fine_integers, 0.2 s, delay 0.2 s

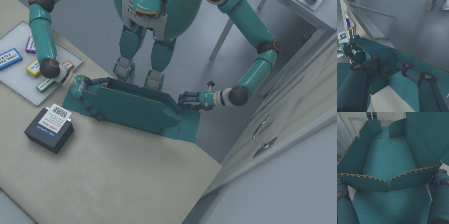R 504 1 882, -8 86 -50, 100 9 0, 126, tips 0 -92 135, 12 78 144, -12 77 145. L 396 286 899, 12 -74 -67, -10 66 -75, 12, tips 0 15 145, 12 -15 146, -12 -13 146. Base. Camera 992 248 1963, -45 0 -89, -34 93 17
50396,114,88165,-14972,-16471,-8660,12610,0,-9238,13457,1151,7753,14360,-1152,7728,14475,39600,28584,89894,-2162,28030,-12531,1225,0,1526,14541,1151,-1476,14640,-1151,-1341,14610,0,0,0

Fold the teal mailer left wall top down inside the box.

50395,117,87793,-14952,-16512,-8651,12579,0,-7022,14540,1151,5597,15061,-1151,6019,15037,42700,25866,89855,-822,28438,-12750,1333,0,1543,14545,1152,-1491,14663,-1151,-1545,14710,3,1,-1
